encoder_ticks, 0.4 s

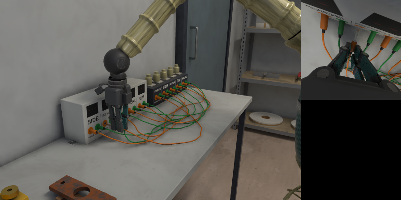R joints 130 3 31 94 -37 -46 62, 769 14 53, 1 -1 -100, -28 -96 0, 12. Torso joints 540. Camera 423 799 433, 26 -91 -32, -96 -28 -1
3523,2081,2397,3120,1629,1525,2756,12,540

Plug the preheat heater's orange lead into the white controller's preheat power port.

3518,2082,2395,3109,1632,1519,2753,0,540
